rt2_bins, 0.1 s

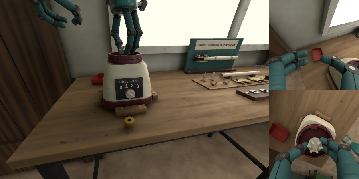R 536 64 176, 1 0 -100, -71 -71 0, 29, tips 0 -23 145, 12 23 147, -12 23 147. L 593 256 245, 76 -12 -65, -15 -99 0, 29, tips 0 23 130, 12 -22 131, -12 -22 131. Base. Head 4 27. Camera 191 7 205, 89 7 -45, 8 -100 0

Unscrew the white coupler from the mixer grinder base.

0 128 128 128 128 128 132 189 128 127 128 128 129 128 128 129 128 128 128 128 128 128 128 198 128 128 128 128 128 128 128 128 128 128 128 128 128 128
